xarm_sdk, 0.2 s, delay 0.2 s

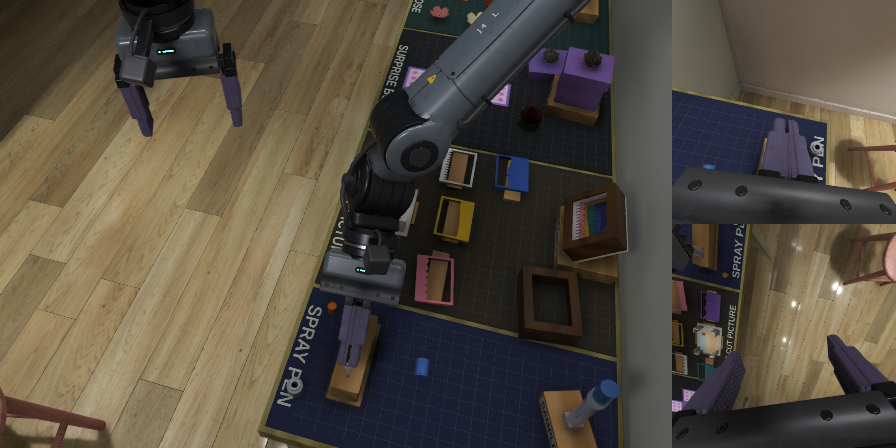R 459 41 303, 1 3 -100, 40 -91 -2, 94. L 614 280 113, 76 4 -64, 5 -100 0, 2. Base. Camera 881 335 752, -57 -16 -81, -27 96 0
right.set_servo_cartesian([459.4, 41.0, 302.9, -178.8, -1.1, 23.8])
right.set_gripper_position(850)
left.set_servo_cartesian([614.4, 279.7, 113.2, -179.8, -49.9, 2.7])
left.set_gripper_position(20)
base.move(0.0, 0.0, 0.0)

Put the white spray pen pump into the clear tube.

right.set_servo_cartesian([459.4, 41.1, 303.0, -178.8, -1.1, 23.8])
left.set_servo_cartesian([614.4, 279.7, 178.6, -179.8, -49.9, 2.7])
left.set_gripper_position(3)
base.move(0.1, 0.0, 0.0)
